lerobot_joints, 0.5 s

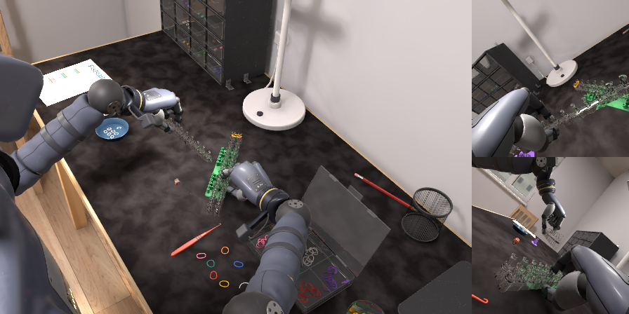R joints 55 -10 -67 31 134 -51 -102, 550 235 20, -1 65 -76, -5 76 65, 3, tips 14 36 123, 15 63 125, 7 44 63, -10 43 56, -22 42 51. L joints -3 32 17 120 25 -70 14, 504 415 90, 28 4 -96, -94 -20 -28, 0, tips 15 -37 123, 16 -57 124, 7 -45 63, -10 -42 56, -22 -42 51. Torso joints 616. Camera 108 -390 850, 43 58 -69, 83 -55 5
{"right_j1.pos": 54.8, "right_j2.pos": -10.2, "right_j3.pos": -66.6, "right_j4.pos": 31.2, "right_j5.pos": 133.7, "right_j6.pos": -50.6, "right_j7.pos": -101.6, "right_grip.pos": 3, "right_thumb_x.pos": 14.5, "right_thumb_y.pos": 35.9, "right_thumb_z.pos": 122.9, "right_index_x.pos": 15.2, "right_index_y.pos": 62.8, "right_index_z.pos": 125.2, "right_middle_x.pos": 6.7, "right_middle_y.pos": 44.5, "right_middle_z.pos": 63.1, "right_ring_x.pos": -10.1, "right_ring_y.pos": 42.7, "right_ring_z.pos": 56.4, "right_little_x.pos": -22.0, "right_little_y.pos": 42.0, "right_little_z.pos": 51.0, "left_j1.pos": -2.5, "left_j2.pos": 31.8, "left_j3.pos": 17.3, "left_j4.pos": 120.2, "left_j5.pos": 25.2, "left_j6.pos": -69.7, "left_j7.pos": 14.3, "left_grip.pos": 0, "left_thumb_x.pos": 14.9, "left_thumb_y.pos": -37.2, "left_thumb_z.pos": 123.1, "left_index_x.pos": 16.1, "left_index_y.pos": -56.8, "left_index_z.pos": 124.3, "left_middle_x.pos": 6.5, "left_middle_y.pos": -44.9, "left_middle_z.pos": 62.9, "left_ring_x.pos": -10.0, "left_ring_y.pos": -42.2, "left_ring_z.pos": 56.2, "left_little_x.pos": -21.7, "left_little_y.pos": -41.7, "left_little_z.pos": 51.1, "t1.pos": 615.7}

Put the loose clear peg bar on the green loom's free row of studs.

{"right_j1.pos": 54.7, "right_j2.pos": -10.5, "right_j3.pos": -66.6, "right_j4.pos": 30.5, "right_j5.pos": 133.6, "right_j6.pos": -50.7, "right_j7.pos": -101.9, "right_grip.pos": 3, "right_thumb_x.pos": 15.6, "right_thumb_y.pos": 34.8, "right_thumb_z.pos": 122.9, "right_index_x.pos": 16.4, "right_index_y.pos": 59.3, "right_index_z.pos": 123.9, "right_middle_x.pos": 6.7, "right_middle_y.pos": 44.5, "right_middle_z.pos": 67.2, "right_ring_x.pos": -10.1, "right_ring_y.pos": 41.7, "right_ring_z.pos": 59.6, "right_little_x.pos": -20.8, "right_little_y.pos": 40.7, "right_little_z.pos": 54.2, "left_j1.pos": -1.9, "left_j2.pos": 39.4, "left_j3.pos": 13.9, "left_j4.pos": 114.7, "left_j5.pos": 48.7, "left_j6.pos": -62.1, "left_j7.pos": -3.5, "left_grip.pos": 0, "left_thumb_x.pos": 19.1, "left_thumb_y.pos": -60.4, "left_thumb_z.pos": 113.0, "left_index_x.pos": 21.1, "left_index_y.pos": -33.1, "left_index_z.pos": 113.1, "left_middle_x.pos": 6.5, "left_middle_y.pos": -45.0, "left_middle_z.pos": 62.9, "left_ring_x.pos": -10.2, "left_ring_y.pos": -42.4, "left_ring_z.pos": 56.0, "left_little_x.pos": -21.3, "left_little_y.pos": -41.8, "left_little_z.pos": 51.0, "t1.pos": 615.5}
